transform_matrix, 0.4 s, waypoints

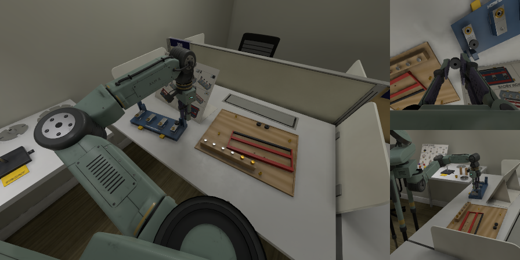R 678 151 133, 0 0 -100, 66 75 0, 22. Base. Head 12 48. Camera 233 16 543, 65 14 -74, 21 -98 0
matrix: -0.753 0.658 0.003 0.678 0.658 0.753 -0.004 0.151 -0.005 -0.001 -1.000 0.133; gripper: 0.022
base: 0.000 0.000 0.000
head: 0.208 0.838

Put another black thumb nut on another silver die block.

matrix: -0.734 0.679 0.008 0.711 0.679 0.734 0.007 0.301 -0.001 0.010 -1.000 0.137; gripper: 0.013
